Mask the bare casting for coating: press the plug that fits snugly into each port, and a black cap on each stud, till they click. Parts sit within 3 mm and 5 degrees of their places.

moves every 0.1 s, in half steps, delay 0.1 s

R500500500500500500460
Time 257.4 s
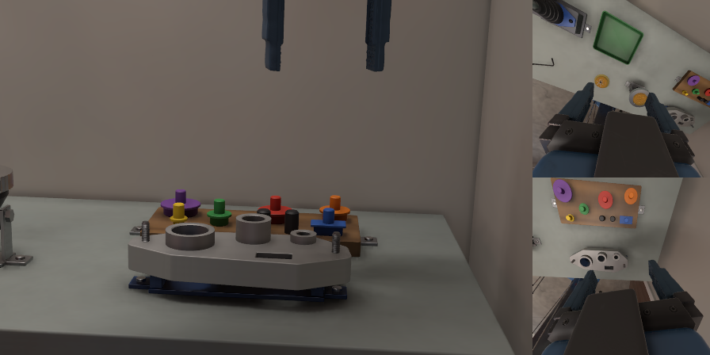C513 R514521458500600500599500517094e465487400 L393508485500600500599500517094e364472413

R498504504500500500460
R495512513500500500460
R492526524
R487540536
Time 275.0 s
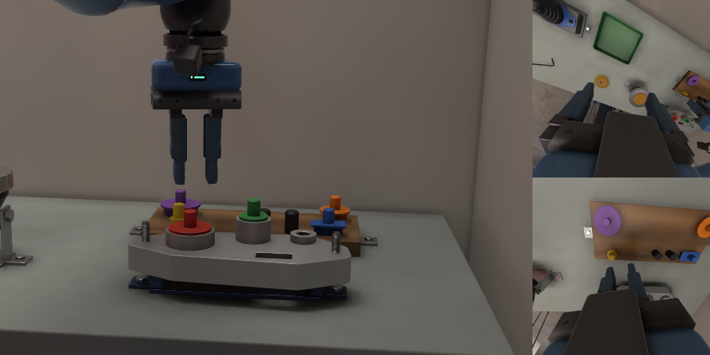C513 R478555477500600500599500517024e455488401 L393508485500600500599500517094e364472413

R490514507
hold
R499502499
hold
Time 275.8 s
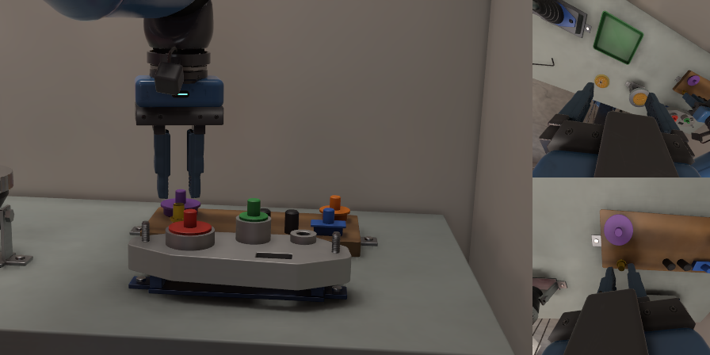C513 R475561478500600500599500517024e455488403 L393508485500600500599500517094e364472413

R500528500500500500475
R500518500
hold
hold
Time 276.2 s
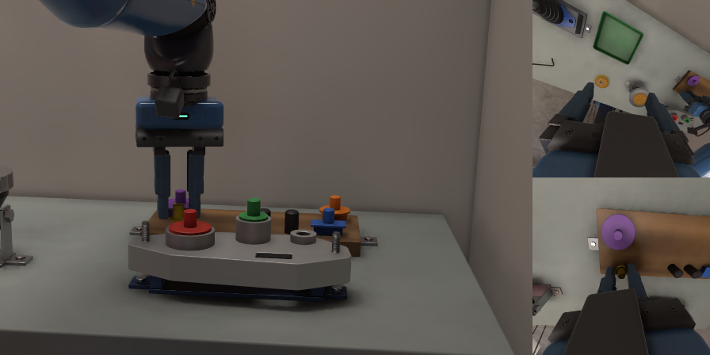C513 R476565479500600500599500517024e455488404 L393508485500600500599500517094e364472413

hold
hold
hold
hold
R500500500
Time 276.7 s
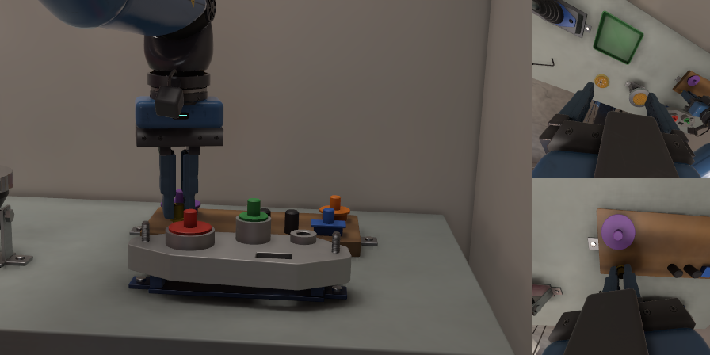C513 R476565479500600500599500517011e455488404 L393508485500600500599500517094e364472413

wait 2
R503488497
R509474492
R522462477
R537456463
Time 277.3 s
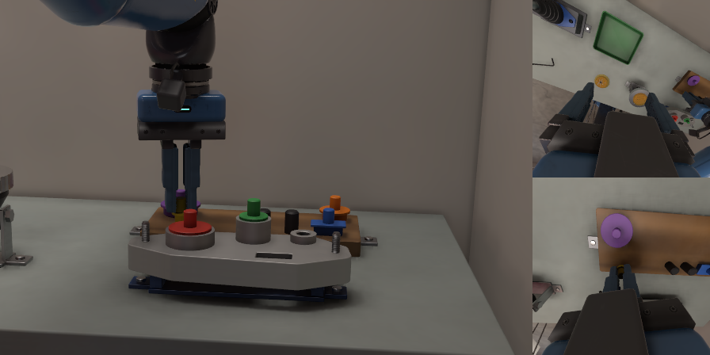C513 R477561477500600500599500517011e455488401 L393509485500600500599500517094e364472413

R552454453
R564458442
R569466437
R570472434
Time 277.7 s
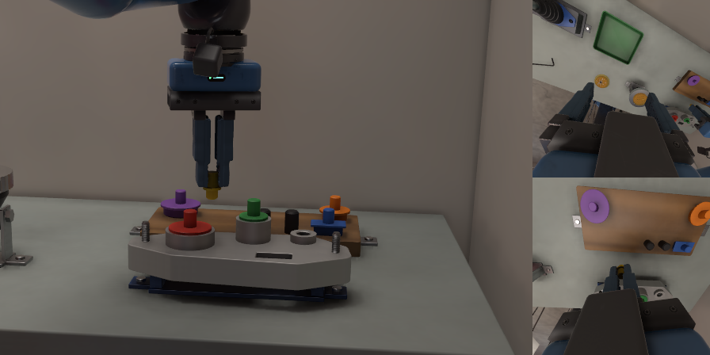C513 R489552466500600500599500517011e455490393 L393508485500600500599500517094e364472413

R571482432
R571490435
R559506446
R544518460
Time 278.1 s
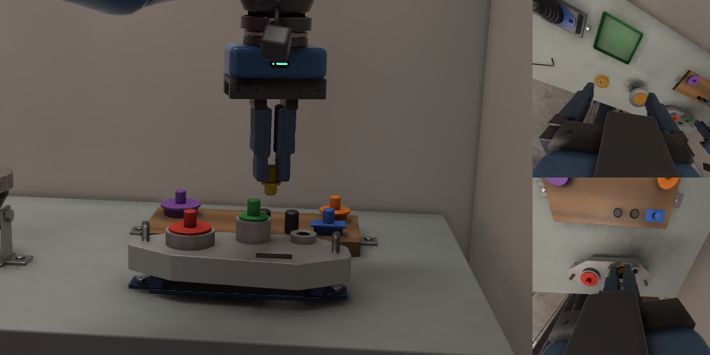C513 R505548452499600500599500517011e456490389 L393508485500600500599500517094e364472413

R527522476
R510520491
R503510497
R500502500
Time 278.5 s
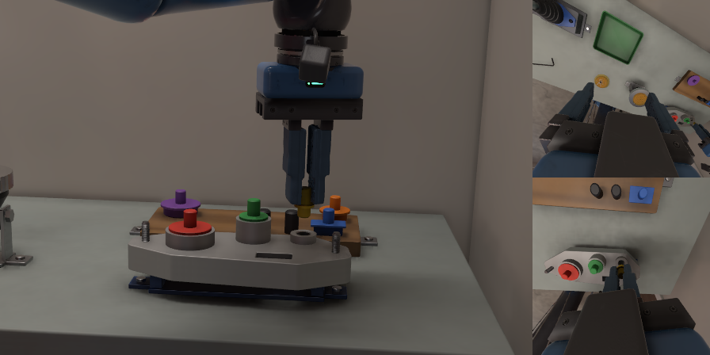C513 R510553447500600500599500517011e456490388 L393508485500600500599500517094e364472413

hold
hold
R499508499
R499514499
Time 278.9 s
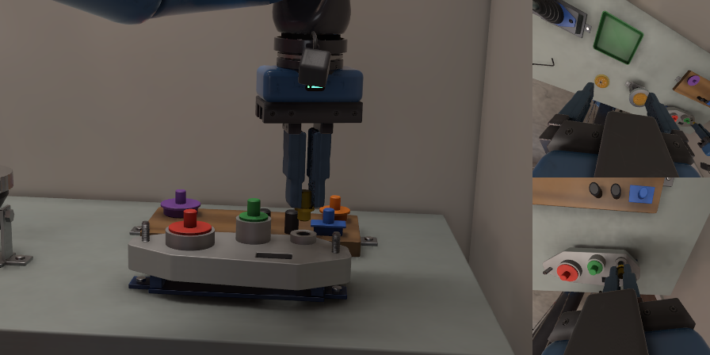C513 R509553447500600500599500517011e456490388 L393508485500600500599500517094e364472413

R500516500
R500514500
R500514500
R500516500
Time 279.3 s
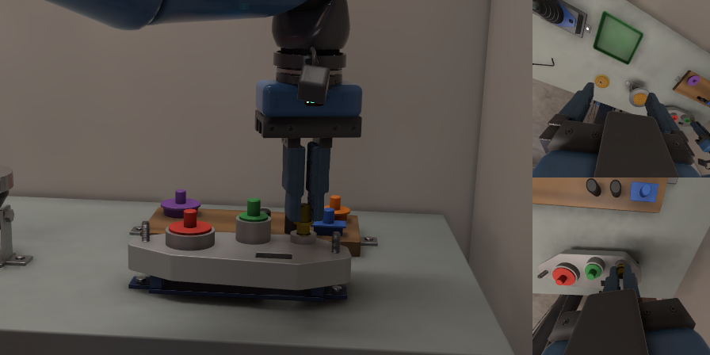C513 R509557447500600500599500517011e456490388 L393508485500600500599500517094e364472413

R500518500
R500520500
R499520499
R499524499
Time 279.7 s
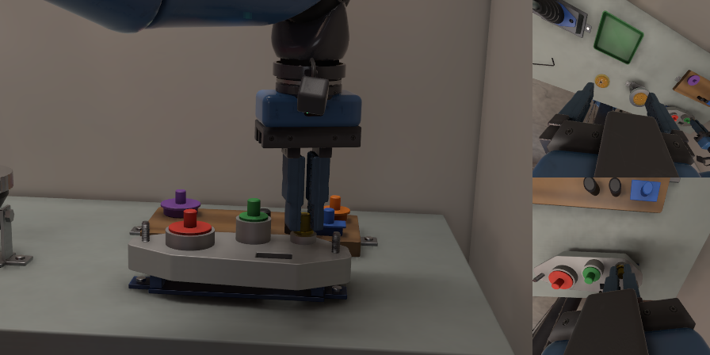C513 R510559447501600500599499517011e457490389 L392508484500600500599500517094e364471413

hold
R500524500
hold
hold
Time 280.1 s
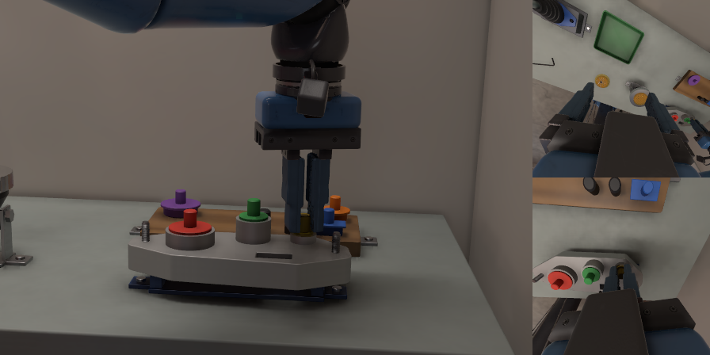C513 R510559447500600500599500517011e457490389 L392508484500600500599500517094e364472413

R499512499
R499502499
R499498499
R499494499
hold
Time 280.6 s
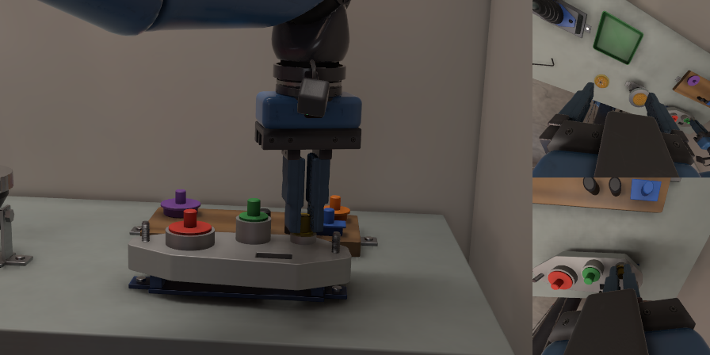C513 R510559447500600500599500517011e456490388 L393509485500600500599500517094e364472414

hold
R500496500500500500513
hold
R500498500
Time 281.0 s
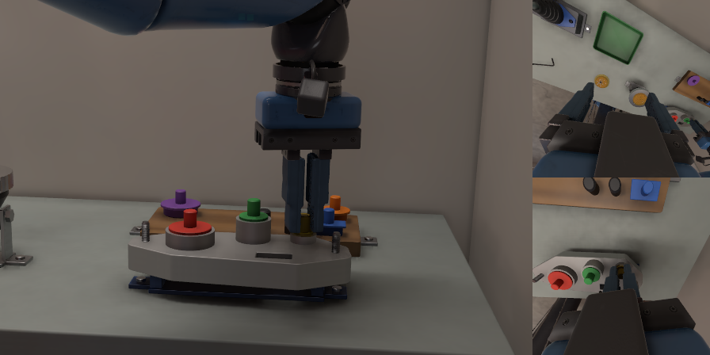C513 R510559447500600500599500517011e456490388 L393508485500600500599500517094e364472413

hold
R499498499
R499494501
R497490514
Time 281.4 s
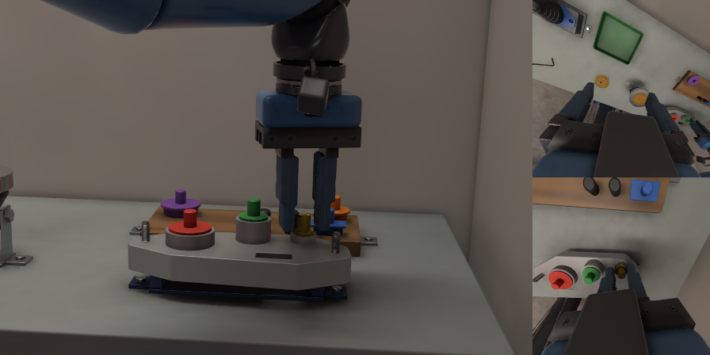C513 R509558447500600500599500517024e456490388 L393508485500600500599500517094e364472413

R496488534
R499490555
R506494575
R519498583
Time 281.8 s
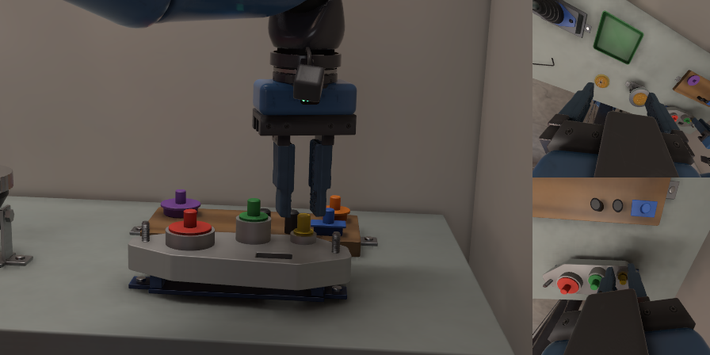C513 R509556457500600500599500517024e461489396 L393508484500600500599500517094e364472413

R530500584
R535502568
R532504550
R523504528
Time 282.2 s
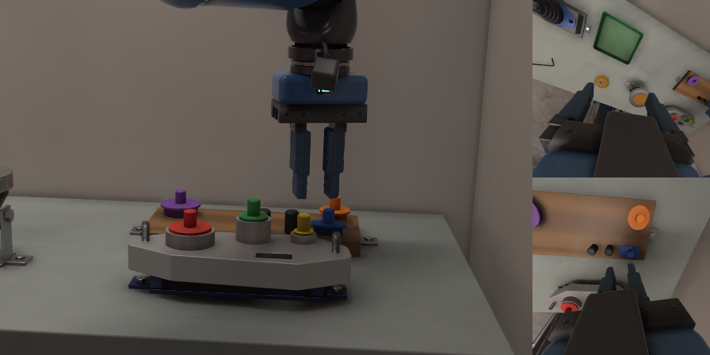C513 R516557474500600499599500517024e471483411 L393509485500600500599500517094e364472413

R514504512
R507504505
hold
hold
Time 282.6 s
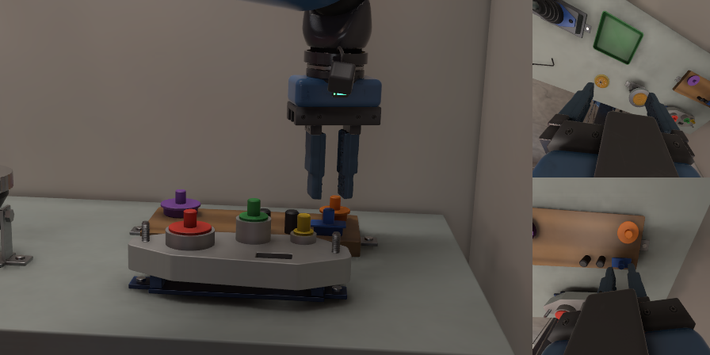C513 R518558477500600500599500517024e473481413 L393508485500600500599500517094e364472413

hold
R499514499
R499528499
R500530500
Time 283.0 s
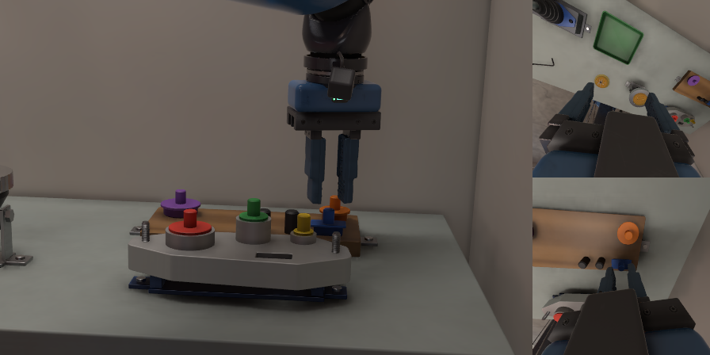C513 R518561476500600500599500517024e473481414 L393508485500600500599500517094e364472413

R500528500500500500475
R500518500
R500506500
hold
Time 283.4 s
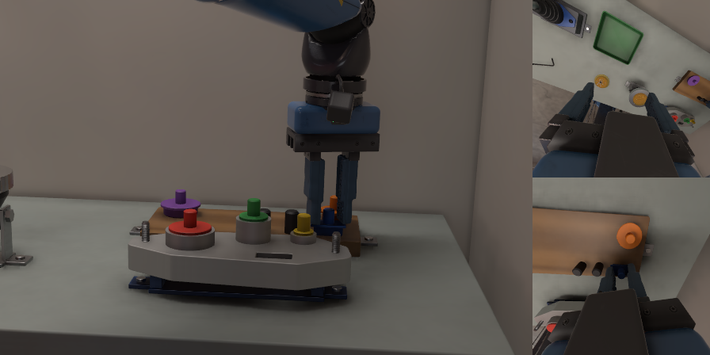C513 R518565477500600500599500517020e474480415 L393508485500600500599500517094e364472413

hold
hold
hold
hold
R500486500
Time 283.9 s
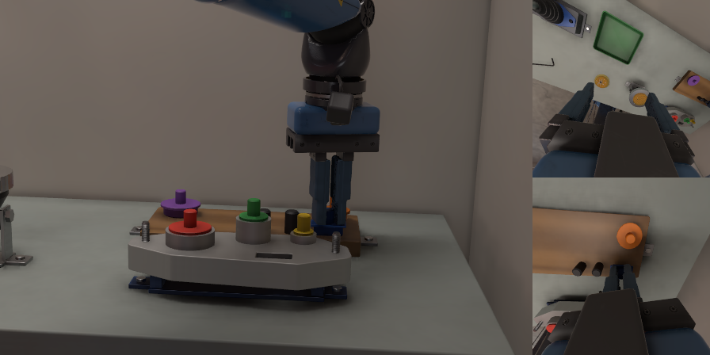C513 R518565477500600500599500517011e474480415 L393508485500600500599500517094e364472413

R499472499
R495456488
R490444474
R481444452
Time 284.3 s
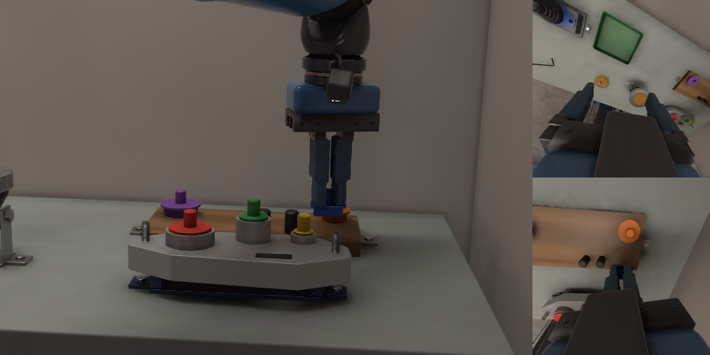C513 R517556474500600500599500517011e471483410 L393509485500600500599500517094e364472413

R475448434
R470454422
R467462416
R466472415
